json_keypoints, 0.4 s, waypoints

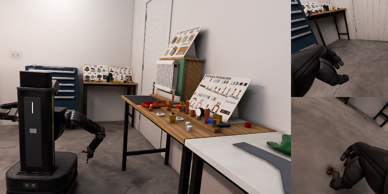R 481 -223 40, 2 20 -98, 100 4 3, 19, tips 14 18 91, 14 62 92, 5 37 62, -8 34 55, -18 33 50. L 448 229 524, 10 -53 -84, -95 20 -24, 24, tips 13 -21 105, 18 -57 105, 3 -57 105, -11 -57 102, -23 -59 91. Base. Camera -1486 -700 1078, 99 -5 -16, -4 -100 7
{"right": {"points": [479.1, -247.7, 157.8, 461.9, -223.9, 39.8, 500.9, -222.4, 40.9], "thumb": [13.7, 17.5, 90.5], "index": [13.6, 61.8, 91.7], "middle": [5.0, 36.6, 62.4], "ring": [-8.3, 33.8, 55.5], "little": [-18.2, 32.8, 49.9]}, "left": {"points": [436.0, 293.2, 624.8, 426.8, 233.7, 518.7, 468.6, 224.7, 529.2], "thumb": [13.1, -20.6, 105.0], "index": [17.9, -57.1, 105.0], "middle": [3.3, -57.3, 105.3], "ring": [-10.6, -57.5, 102.1], "little": [-23.1, -59.3, 91.4]}, "base": [0.0, 0.0, 0.000]}

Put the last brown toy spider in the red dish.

{"right": {"points": [476.5, -238.9, 112.7, 461.1, -213.7, -5.2, 500.4, -214.5, -4.0], "thumb": [13.6, 17.3, 90.9], "index": [13.2, 61.8, 91.5], "middle": [5.0, 36.8, 62.2], "ring": [-8.3, 33.8, 55.7], "little": [-17.9, 32.8, 50.6]}, "left": {"points": [436.1, 293.2, 624.7, 426.7, 233.7, 518.6, 468.8, 224.6, 529.2], "thumb": [13.1, -20.8, 105.0], "index": [17.3, -57.1, 105.0], "ring": [-10.6, -57.3, 102.1], "little": [-22.7, -59.3, 91.3]}, "base": [-0.1, 0.1, 0.000]}
